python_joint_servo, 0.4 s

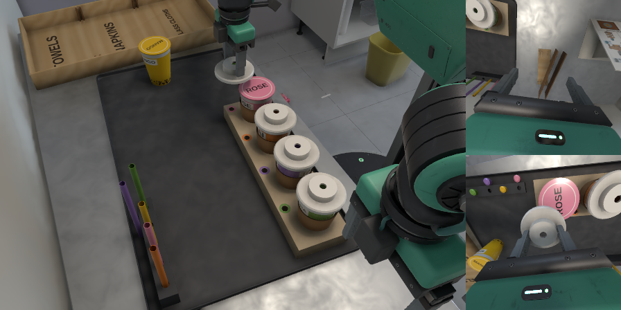R joints 85 44 -88 119 -94 91 -109, 489 -158 941, 1 0 -100, -9 100 0, 54. L joints 101 69 -84 99 97 -106 30, 548 452 1097, 0 0 -100, 1 100 0, 99. Torso joints 610. Camera 764 569 1516, -22 -61 -76, -94 35 -1
right.servo_j([1.490, 0.761, -1.529, 2.082, -1.640, 1.587, -1.911])
right.gripper.move(0.054)
left.servo_j([1.769, 1.204, -1.465, 1.720, 1.692, -1.845, 0.529])
left.gripper.move(0.099)
torso.move(0.610)

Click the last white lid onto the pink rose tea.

right.servo_j([1.461, 0.694, -1.538, 2.174, -1.666, 1.579, -1.761])
